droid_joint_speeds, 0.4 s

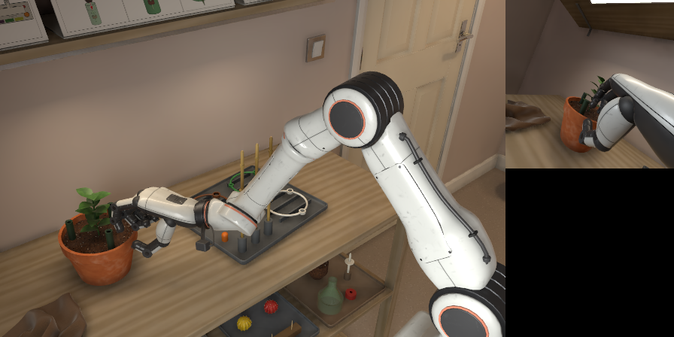R joints -5 36 111 -20 -59 47, 764 219 129, 49 46 -74, 72 26 64, 16, tips 24 40 155, 24 93 157, 9 62 106, -14 57 94, -30 56 85. Torso joints 526. Camera -91 653 887, 61 -60 -52, -70 -71 1

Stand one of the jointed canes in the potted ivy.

[0.01, 0.11, -0.07, 0.03, -0.03, -0.02, 0.94, 0.003, 0.012, 0.000, 0.002, -0.010, 0.000, 0.000, 0.000, 0.000, 0.000, 0.000, 0.000, 0.000, 0.000, 0.000, 0.000]
